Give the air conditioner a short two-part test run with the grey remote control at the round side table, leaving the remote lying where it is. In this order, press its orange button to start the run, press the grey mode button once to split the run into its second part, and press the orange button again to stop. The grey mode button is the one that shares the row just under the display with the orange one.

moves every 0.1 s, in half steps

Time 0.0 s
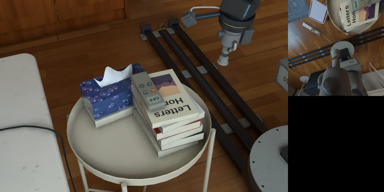C542 R540620407490599506475492596040e604538460

hold
R493506508499500503500
R481514524498500505500
R467526540498500510500
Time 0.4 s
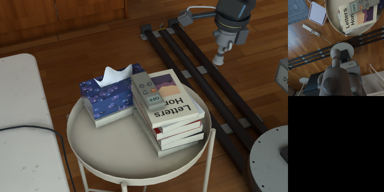C542 R537622411487599505475492596040e604538461

R455536555498498514500
R448542561498498517500
R447546562499500519500
R448550561499498519500
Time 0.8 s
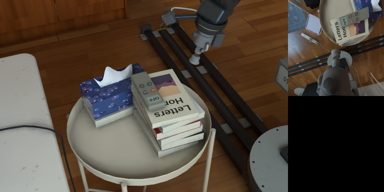C542 R526632424474596504475490596040e601540465

R447552559499498519500
R449554558499500519500
R452558555498500517500
R454564549498498517500
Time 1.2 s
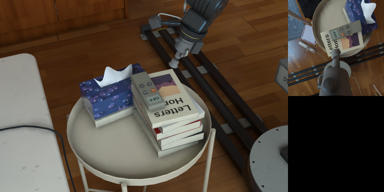C542 R514645437462592502476488596040e594545470

R455570544500498518500
R464568535500500518500e454526495
R474562523498500514500
R482550514498500510500
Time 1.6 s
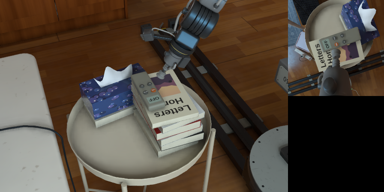C542 R507660444452587501477486596040e584551470

R488536504
R494520501500500504500
R497508499
hold
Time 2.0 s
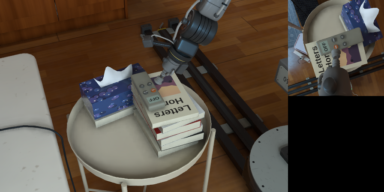C542 R506664444449586500477486596040e580554471

hold
R483510502
R468522503
R471528501
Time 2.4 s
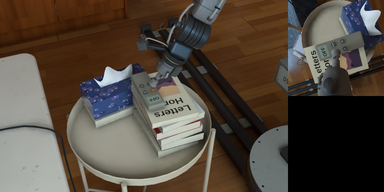C542 R502667444449586500477486596040e577557471

R483526502
R491524500
R496520500
R497516499
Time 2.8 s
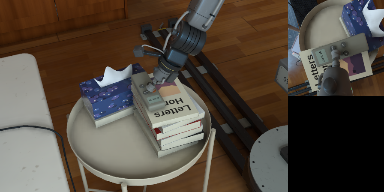C542 R500672444449586500477486596040e573562473

R498514501
R498510501
R501508502
hold
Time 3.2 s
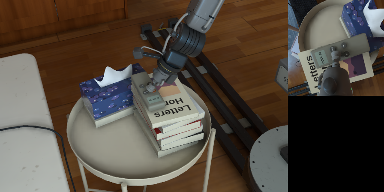C542 R499673444449586500477486596040e572563473

hold
hold
hold
hold
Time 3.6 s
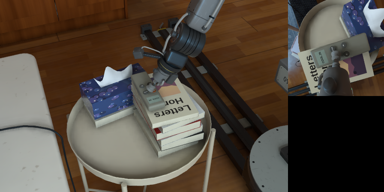C542 R500673444449586500477486596040e572563473

hold
hold
R503488501
R503472501
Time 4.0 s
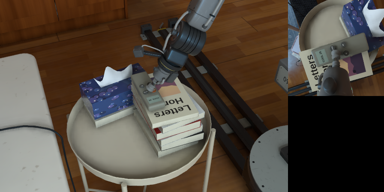C542 R500671444449586500477486596040e573562473

R492472497
R478482493
R475498491
R477512490e480520501
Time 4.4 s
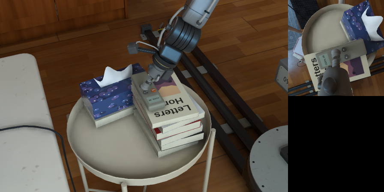C542 R496668443449586501477486596040e573560470

R484520495e480522506
R493522499e485520506
R497520499
R498516501
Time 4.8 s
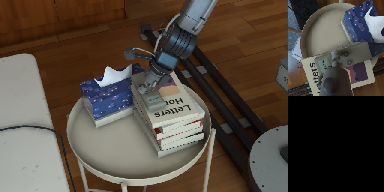C542 R494672442449586500477486596040e570564471

R500510500
hold
hold
hold
R501488502
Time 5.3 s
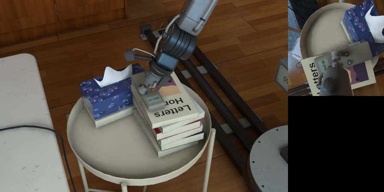C542 R494672442449586500477486596040e569565471

R505472502
R513472504
R520482508
R523498510
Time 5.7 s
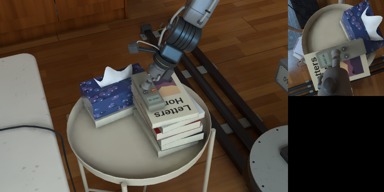C542 R497668443449586500477486596040e574560470

R524512508
R513520504
R503524501
R498520501
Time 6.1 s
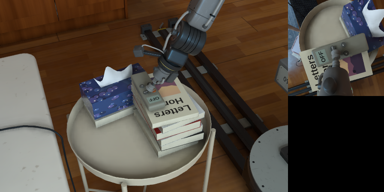C542 R500672444449586500477486596040e573561472

R498516501
hold
hold
hold
R503488501
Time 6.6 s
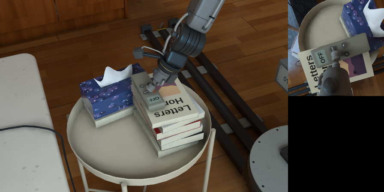C542 R500673444449586500477486596040e572563472

R505468502e519474490
R507448501e535460484
R513430500e547448478
R524418499e562442481
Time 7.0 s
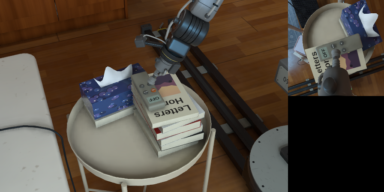C542 R502662444449586500477486596040e580554469

R530414500e569446489
R531424499
R530436500
R522456500
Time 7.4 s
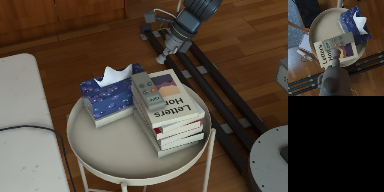C542 R508645444449586501477486596040e594543466

R513474500
R504488500
R503496501
hold
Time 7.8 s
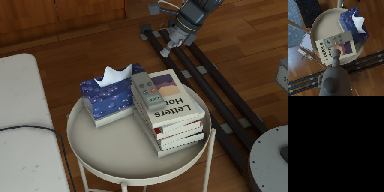C542 R510641444449586501477486596040e598542466

hold
hold
hold
hold
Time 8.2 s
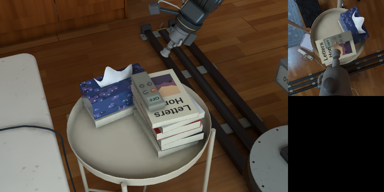C542 R510641444449586501477486596040e598542466

hold
hold
hold
hold
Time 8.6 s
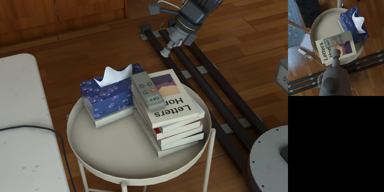C542 R510641444449586501477486596040e598542466

done
